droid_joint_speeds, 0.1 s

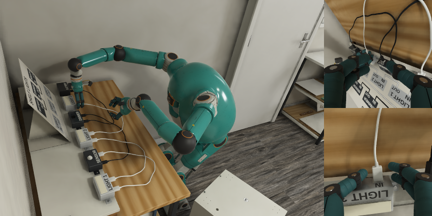R joints 117 48 -77 57 100 -90 -62, 655 -159 69, -3 8 -100, -13 99 8, 40, tips 0 -28 145, 12 26 147, -12 32 146. L joints 102 76 -63 132 67 -45 -3, 503 32 147, 46 -65 -61, 26 75 -60, 29, tips 0 23 145, 12 -23 147, -12 -23 147. Torso joints 360. Base. Camera 744 1146 985, -34 -74 -57, -93 34 13

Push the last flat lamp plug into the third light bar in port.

[0.00, 0.00, 0.00, 0.00, 0.00, 0.00, 0.00, 0.70, 0.000, 0.000, 0.000, 0.000, 0.000, 0.000, 0.000, -0.011, 0.000, 0.00, 0.00, 0.00, 0.00, 0.00, 0.00, 0.00, 0.77, 0.000, 0.000, 0.000, 0.000, 0.000, 0.000, 0.000, 0.000, 0.000, 0.000, 0.000, 0.000, 0.00]
